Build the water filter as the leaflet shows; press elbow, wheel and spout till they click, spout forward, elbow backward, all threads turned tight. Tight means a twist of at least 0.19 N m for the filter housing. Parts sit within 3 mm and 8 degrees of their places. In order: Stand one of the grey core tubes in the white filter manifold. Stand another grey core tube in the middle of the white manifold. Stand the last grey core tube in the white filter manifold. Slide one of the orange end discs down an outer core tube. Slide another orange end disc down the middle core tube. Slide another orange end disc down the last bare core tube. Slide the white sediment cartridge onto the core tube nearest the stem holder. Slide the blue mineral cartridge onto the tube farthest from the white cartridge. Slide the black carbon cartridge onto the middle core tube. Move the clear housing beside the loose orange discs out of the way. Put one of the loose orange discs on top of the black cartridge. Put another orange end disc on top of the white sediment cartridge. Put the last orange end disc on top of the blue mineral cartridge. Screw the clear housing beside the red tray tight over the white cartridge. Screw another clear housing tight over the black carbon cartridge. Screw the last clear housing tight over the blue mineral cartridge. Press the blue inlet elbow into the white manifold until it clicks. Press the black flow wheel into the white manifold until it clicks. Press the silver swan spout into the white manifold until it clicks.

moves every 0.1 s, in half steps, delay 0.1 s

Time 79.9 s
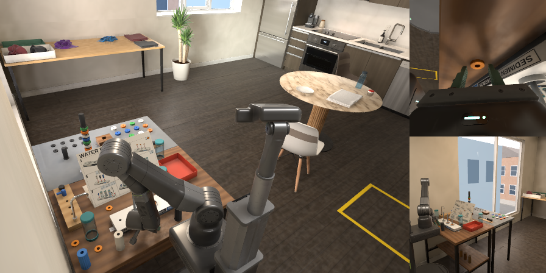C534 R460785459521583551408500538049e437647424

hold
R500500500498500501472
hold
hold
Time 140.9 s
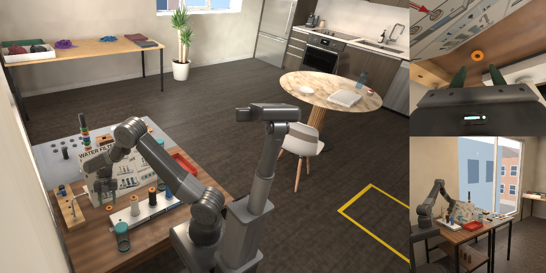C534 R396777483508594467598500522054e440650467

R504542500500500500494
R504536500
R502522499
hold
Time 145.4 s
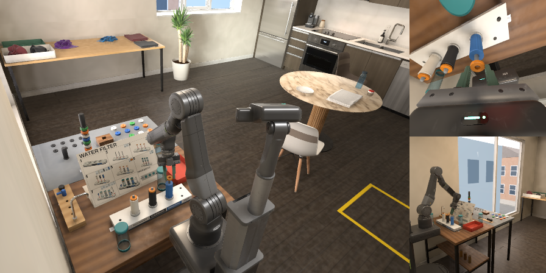C534 R475742501510594467595500531033e493614467

R497522499
R500532500
R502532499
R502522499
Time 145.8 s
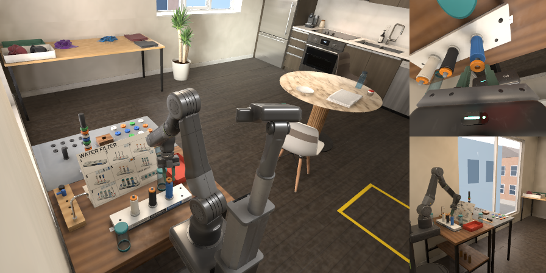C534 R474746501511594467595500531033e490616470

R501512497
hold
hold
hold
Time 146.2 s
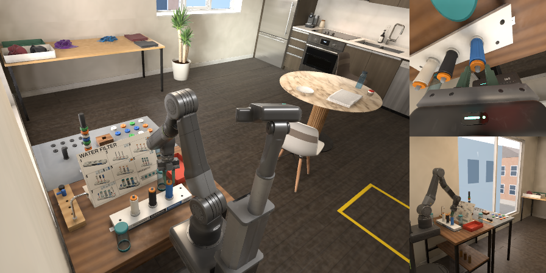C534 R474750501510594467595500531033e488617472

R502498499500500500514
hold
hold
hold
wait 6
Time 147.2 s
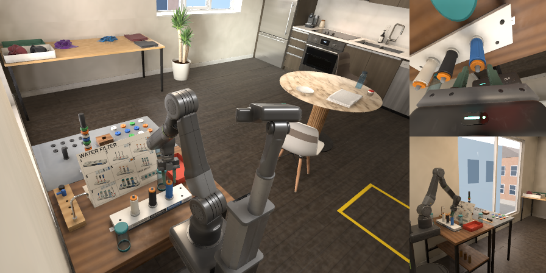C534 R474749501510594467595500531047e489617472

R502490499
R502476499
R502460499
R499448498500500500503
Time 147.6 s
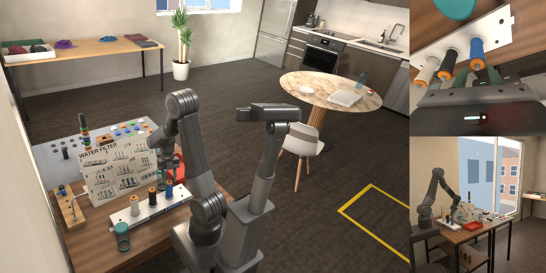C534 R474747501510594467595500531047e490616471

R494448528503488501506
R482462579508466503500
R472476617512452505511
R469486628511446508500
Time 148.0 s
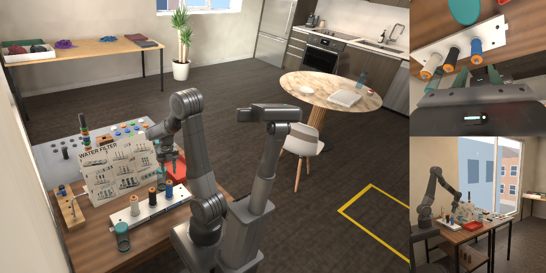C534 R473737508513595471591500541047e493614468

R469492628511446508515
R467496629511446508500
R466498627510446511505
R469498619510448511500
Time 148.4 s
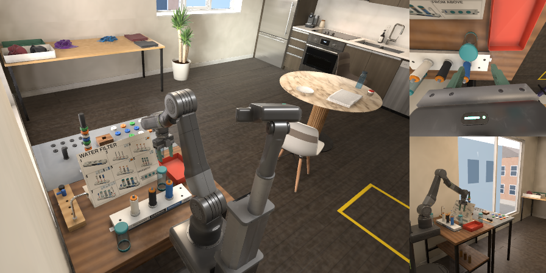C534 R465735536516597484568500573062e487621479

R470498614508452512504
R469498612506452512500
R468500613506452512505
R467502611506452512500
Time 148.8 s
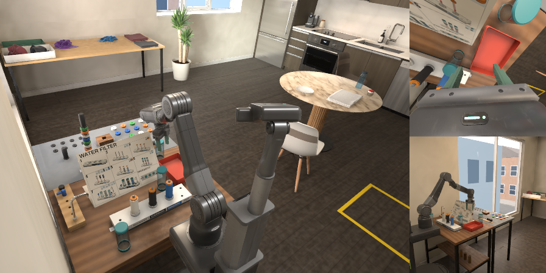C534 R458734562512599494536501593071e483630491

R468506610504452512504
R469514608502454513500
R475526591501460511500
R480540566502470508500
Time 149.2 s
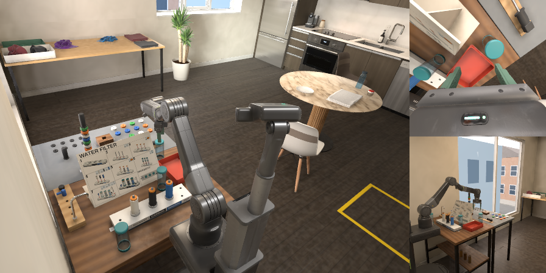C534 R451736586504600499502501600080e479643505

R488542538503482505500
R494534514502492504500
R498520501501498502503
hold
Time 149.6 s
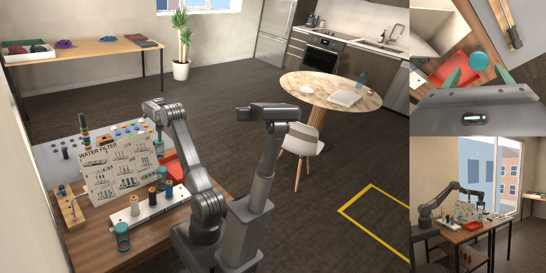C534 R448744596500600500486500599080e477654513

R501502497
hold
hold
R499500498
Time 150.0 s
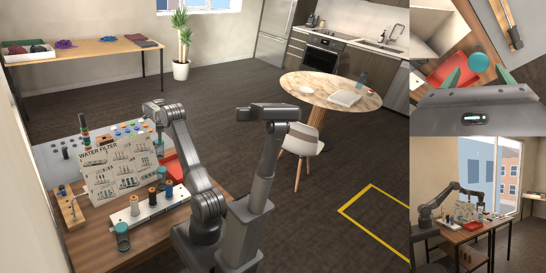C534 R449745596500600500486500599083e477654513

hold
hold
hold
R499508498
R497520499500500500492
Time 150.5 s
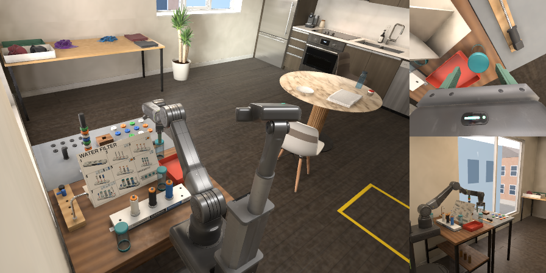C534 R448746596500600500486500599083e477654514

R497534499
R498540501500500500490
R499534498
R499522498
